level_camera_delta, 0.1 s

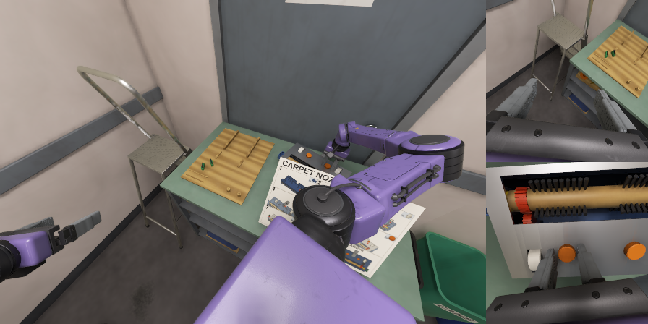R 436 634 535, 0 100 0, -80 0 59, 35. L -406 381 145, -11 67 73, 99 0 15, 94. Base. Head -49 49. Camera 708, 0 75 66, 100 0 0

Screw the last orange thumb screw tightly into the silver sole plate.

R500500500500511500500 L500500500 B500500500
